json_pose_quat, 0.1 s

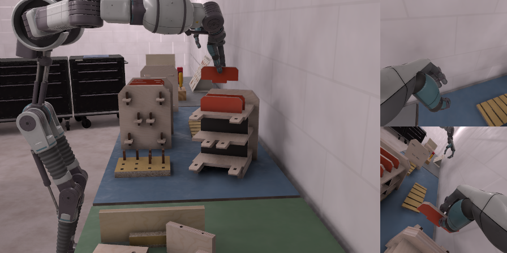R 790 -404 371, 21 9 -97, 24 96 14, 4, tips 21 45 153, 34 70 155, 9 70 155. L 812 356 417, 0 -47 -88, -100 2 -1, 42, tips 21 -27 153, 34 -89 154, 9 -89 154. Base. Camera 549 -2011 565, 7 96 -26, 100 -7 -1
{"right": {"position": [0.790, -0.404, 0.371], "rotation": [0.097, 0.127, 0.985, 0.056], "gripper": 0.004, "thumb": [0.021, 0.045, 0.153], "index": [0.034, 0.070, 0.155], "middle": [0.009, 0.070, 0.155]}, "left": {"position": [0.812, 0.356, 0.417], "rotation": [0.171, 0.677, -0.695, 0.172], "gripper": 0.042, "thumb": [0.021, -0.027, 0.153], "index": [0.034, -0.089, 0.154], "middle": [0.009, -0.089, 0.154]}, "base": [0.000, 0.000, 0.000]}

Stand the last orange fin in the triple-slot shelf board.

{"right": {"position": [0.796, -0.462, 0.382], "rotation": [0.093, 0.150, 0.982, 0.062], "gripper": 0.000, "thumb": [0.023, 0.059, 0.149], "index": [0.033, 0.064, 0.152], "middle": [0.008, 0.063, 0.152]}, "left": {"position": [0.812, 0.356, 0.416], "rotation": [0.172, 0.677, -0.695, 0.172], "middle": [0.010, -0.089, 0.155]}}
